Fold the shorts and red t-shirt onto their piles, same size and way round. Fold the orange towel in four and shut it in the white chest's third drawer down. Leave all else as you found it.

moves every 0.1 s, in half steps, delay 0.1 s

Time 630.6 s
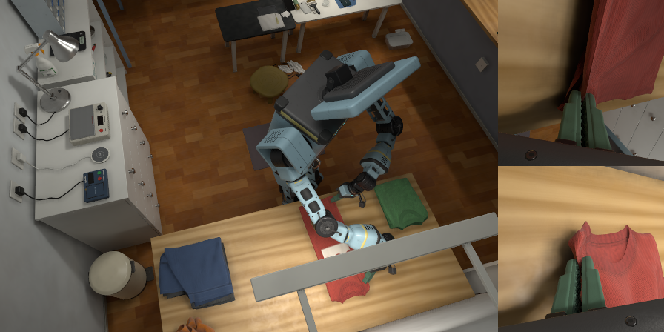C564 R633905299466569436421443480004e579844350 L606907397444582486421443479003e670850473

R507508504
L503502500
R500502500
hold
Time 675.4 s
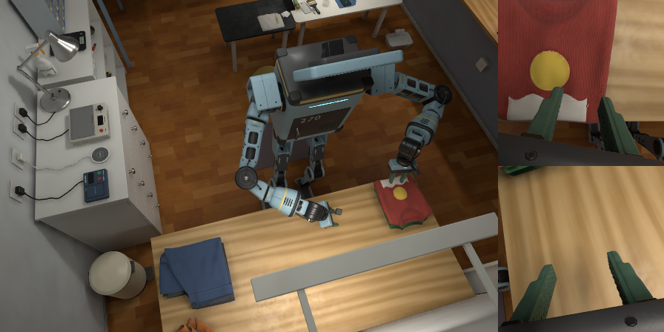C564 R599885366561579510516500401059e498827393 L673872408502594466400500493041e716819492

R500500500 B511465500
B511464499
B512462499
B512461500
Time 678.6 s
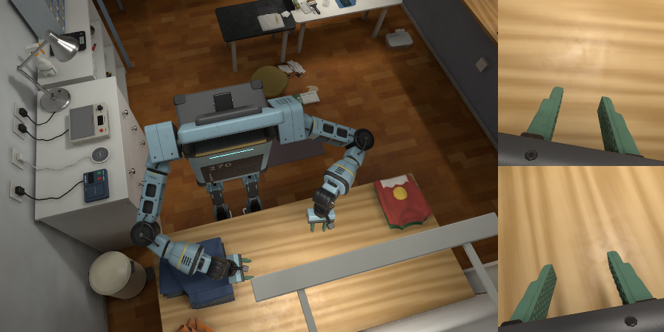C564 R503885308561579510516500401059e401827334 L577872350502594466400500493041e619819433

hold
hold
hold
E492499
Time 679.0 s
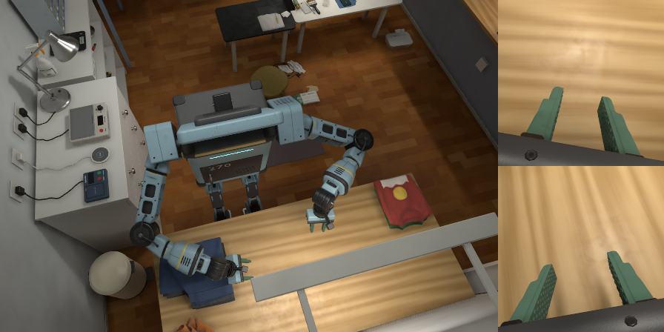C564 R503885308561579510515500401059e400827333 L577872350502594466400500493041e619819433

E472498
E451496
E442495
E454496
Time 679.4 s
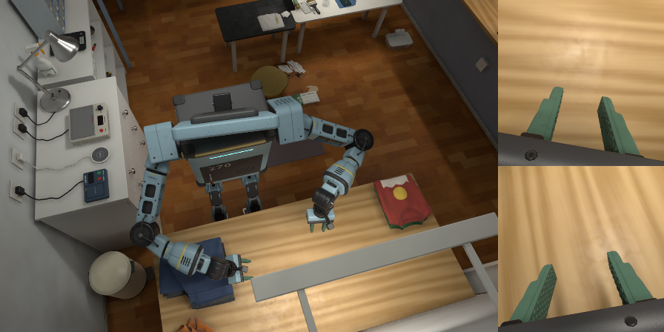C564 R503885308561579510515500401059e400827333 L577872350502594466400500493041e619819433

hold
hold
hold
hold
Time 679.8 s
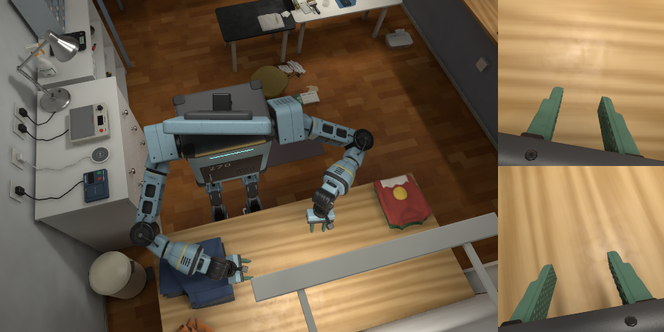C564 R503885308561579510515500401059e400827333 L577872350502594466400500493041e619819433

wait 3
R500498500 L500498500
R500496500e496504494 L500496500e504502498
R500496498e492508488 Le506506496
Re490514482 L500500500e508510494
R500494498e488516480 Le510510494
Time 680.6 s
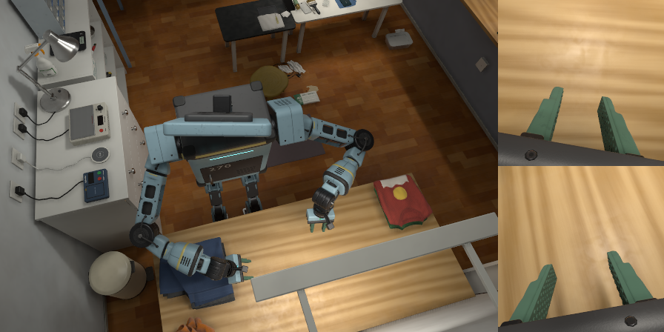C564 R502885308561579510515500401059e400828332 L577872350502594466400500493041e619820432

Re486522478 L500496498e512514492
Re486526476 Le512518492
Re488530476 Le512522492
Re488532476 Le512524492
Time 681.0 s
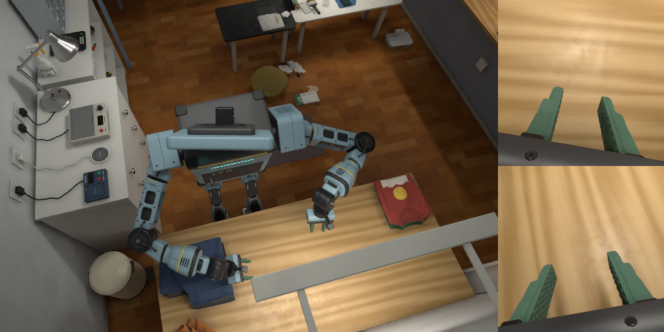C564 R502885308561579510515500401059e397833328 L577872350502594466400500493041e621823430

Re490534478 Le510526490
R500496500e492532480 Le510528490
R500498500e494530482 Le508530490
Re496532484 Le506530490
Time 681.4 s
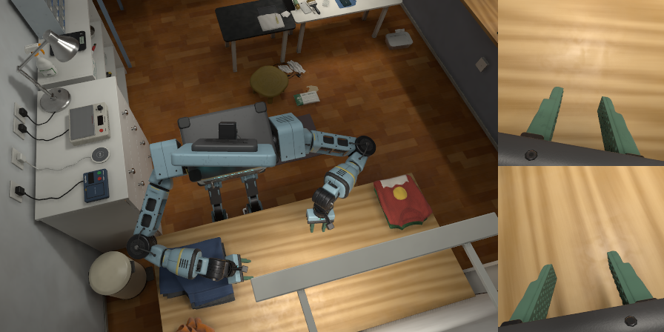C564 R503885308561579509515500401059e395840323 L577872349502594466400500493041e624828428

R500500500e496530484 L500500500e506530490
Re498528484 Le506532490
Re498530486 L500502500e504536488
R500500500e500524488 Le504530488
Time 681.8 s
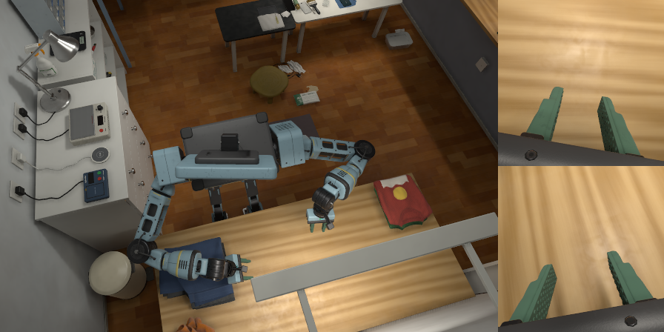C564 R503885308561579510515500401059e394846320 L577872350502594466400500493041e625835426

Re500520492 Le502524490
R500502500e500514494 L500502500e502518492
Re500510496 Le500514494
hold
